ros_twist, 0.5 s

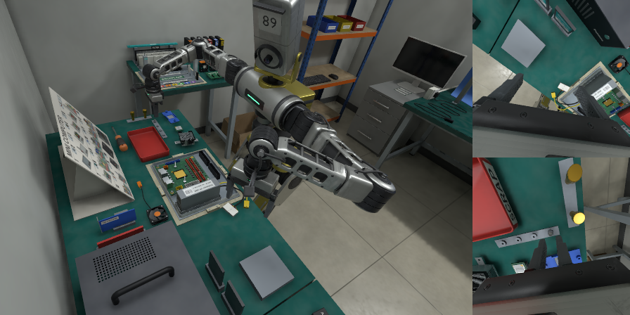R 344 -442 54, 0 0 -100, 0 -100 0, 20. L 340 331 220, 1 0 -100, 50 -87 0, 106. Base. Camera 677 675 777, -47 -60 -64, -84 52 13

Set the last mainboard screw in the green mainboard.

right_twist: {linear: {x: 0.002, y: 0.001, z: -0.047}, angular: {x: 0.00, y: 0.00, z: 0.02}}
right_gripper: {position: 0.020}
left_twist: {linear: {x: 0.000, y: 0.000, z: 0.000}, angular: {x: 0.00, y: 0.00, z: 0.00}}
left_gripper: {position: 0.106}
cmd_vel: {linear: {x: 0.000, y: 0.000}, angular: {z: 0.000}}
